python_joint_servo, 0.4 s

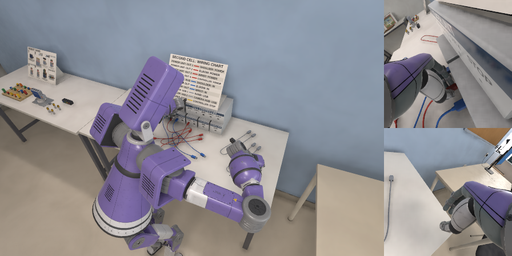R joints 93 72 -79 127 42 -86 97, 469 -305 192, 8 6 -100, 78 -62 3, 25, tips 15 26 125, 24 67 125, 7 67 125, -10 40 66. L joints 70 44 -56 71 30 -102 130, 517 428 41, 10 3 -99, 33 -94 1, 8, tips 16 -35 124, 24 -58 125, 7 -58 125, -10 -43 56. Torso joints 465. Base. Camera -184 -594 1113, 48 54 -69, 73 -69 -3
right.servo_j([1.622, 1.256, -1.380, 2.213, 0.739, -1.496, 1.689])
right.gripper.move(0.025)
right.move_thumb(0.015, 0.026, 0.125)
right.move_index(0.024, 0.067, 0.125)
right.move_middle(0.007, 0.067, 0.125)
right.move_ring(-0.010, 0.040, 0.066)
left.servo_j([1.215, 0.769, -0.972, 1.247, 0.527, -1.785, 2.270])
left.gripper.move(0.008)
left.move_thumb(0.016, -0.035, 0.124)
left.move_index(0.024, -0.058, 0.125)
left.move_middle(0.007, -0.058, 0.125)
left.move_ring(-0.010, -0.043, 0.056)
torso.move(0.465)
base.move(0.000, 0.000, 0.000)

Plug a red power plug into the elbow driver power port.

right.servo_j([1.621, 1.256, -1.380, 2.212, 0.739, -1.496, 1.689])
right.gripper.move(0.026)
right.move_thumb(0.015, 0.027, 0.125)
right.move_middle(0.007, 0.066, 0.125)
left.servo_j([1.217, 0.774, -0.968, 1.249, 0.526, -1.783, 2.265])
left.gripper.move(0.000)
left.move_thumb(0.018, -0.055, 0.116)
left.move_index(0.022, -0.049, 0.121)
left.move_middle(0.006, -0.047, 0.120)
